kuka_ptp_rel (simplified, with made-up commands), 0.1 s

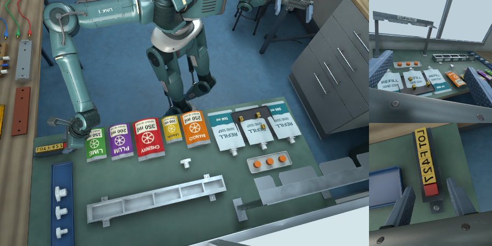R joints 81 123 -121 93 -130 64 120, 5 -743 55, -38 -49 -78, -79 61 0, 50. L joints 9 30 11 135 -86 66 -26, 389 138 342, 42 -90 -7, -90 -43 2, 110. Torso joints 435. Base. Camera 491 -722 879, -22 38 -90, 78 63 8

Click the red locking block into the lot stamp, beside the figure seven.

R: PTP_REL {A1 -1.15, A2 1.36, A3 3.07, A4 1.43, A5 0.75, A6 1.59, A7 -1.54}
L: PTP_REL {A1 0.89, A2 0.35, A3 -0.05, A4 0.11, A5 0.01, A6 0.07, A7 1.02}
SET_torso({t1 -4.6})
